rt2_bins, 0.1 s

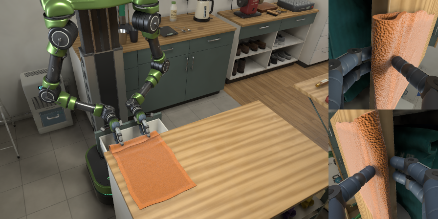R 380 -77 806, 85 0 -53, -53 0 -85, 22, tips 0 -20 146, 12 18 147, -12 20 147. L 385 83 805, 83 -1 -56, 56 -1 83, 24, tips 0 20 146, 12 -19 147, -12 -21 147. Base. Camera 1425 -376 1901, -69 37 -62, 46 89 2

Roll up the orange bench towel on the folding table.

0 128 128 130 128 129 128 228 128 130 128 128 128 128 128 125 128 127 128 130 128 128 128 226 128 128 128 128 128 128 128 129 128 128 128 128
